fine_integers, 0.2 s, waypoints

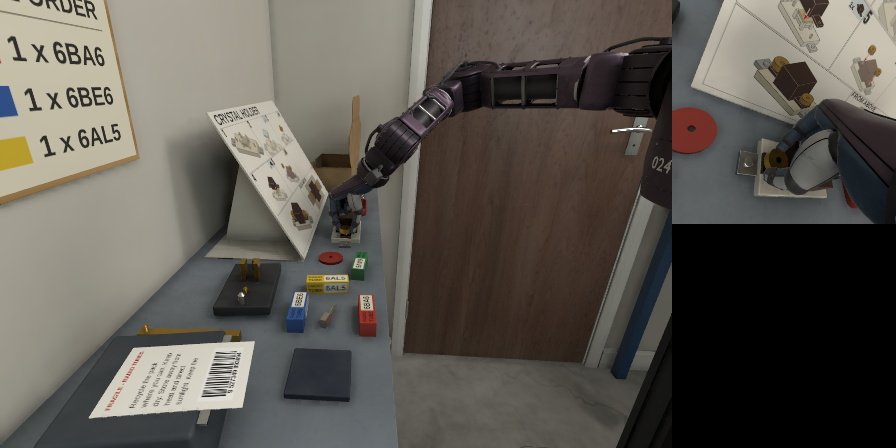R 547 -218 34, 0 0 -100, 90 -44 0, 11, tips 12 21 105, 13 53 106, 6 37 53, -8 36 47, -18 35 43. Base. Camera 511 456 310, 7 -93 -37, -100 -8 0
54739,-21767,3385,26641,16630,72,1112,1224,2129,10452,1287,5260,10564,558,3741,5305,-843,3553,4721,-1830,3501,4290,0,0,0

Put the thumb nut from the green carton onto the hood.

54724,-21809,3340,23051,21302,0,2213,1232,1387,10478,1276,6196,10583,548,3644,5432,-836,3418,4931,-1756,3406,4380,15,5,-2
